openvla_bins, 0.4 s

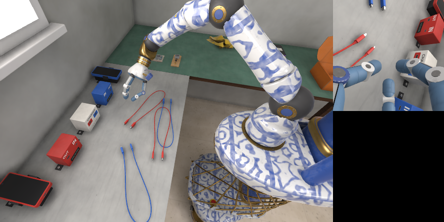R -166 -65 721, -42 90 12, -90 -39 -21, 24, tips 0 -20 146, 17 10 147, -17 10 147. Base. Camera 1447, 5 -64 -76

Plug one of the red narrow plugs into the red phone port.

126 156 161 128 128 128 44 128 128 128 128 128 128 128 128 128 128 128 128
